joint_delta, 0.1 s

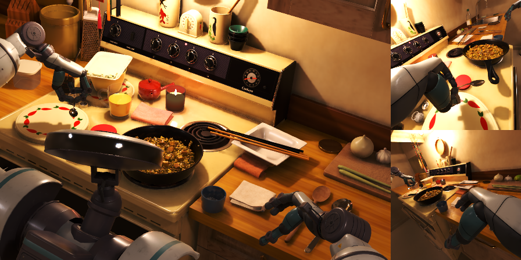R joints 117 99 -69 133 -49 44 -163, 503 -261 121, -16 69 -70, 94 33 11, 98, tips 21 -1 153, 30 117 155, 6 117 155. L joints 128 81 -76 85 126 -83 -32, 664 538 105, -16 -25 -96, -72 69 -6, 0, tips 25 -49 133, 27 -69 136, 9 -54 88. Torso joints 277. Camera -703 -735 1173, 73 43 -53, 54 -84 7

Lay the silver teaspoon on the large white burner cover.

R500499500500499500501501t500500500i500500500m500500500 L485504499464490475504501t501498499i500503498m500500500
